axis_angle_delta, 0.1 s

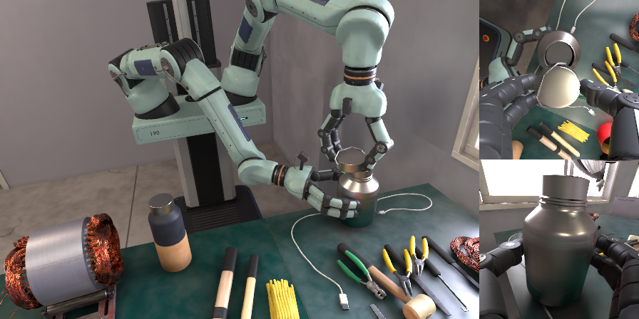R 717 329 75, 59 80 -12, 81 -59 0, 90, tips 0 -57 177, 15 56 178, -15 54 178. L 744 299 206, -2 2 -100, 86 51 -1, 57, tips 0 39 176, 15 -41 178, -15 -39 178. Camera 1306 -52 576, -86 14 -49, 21 97 -9

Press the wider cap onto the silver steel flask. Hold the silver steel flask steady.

right position: 0.0 0.0 0.0; gripper: 7.5; thumb: 0.0 3.3 -0.5; index: 0.0 -2.8 -0.3; middle: 0.0 -2.8 -0.4
left position: -0.6 1.6 -0.7; rotation: 0.78 0.63 0.00 5.1; gripper: 4.2; thumb: 0.0 -2.9 -0.9; index: 0.0 2.6 -0.6; middle: 0.0 2.5 -0.6
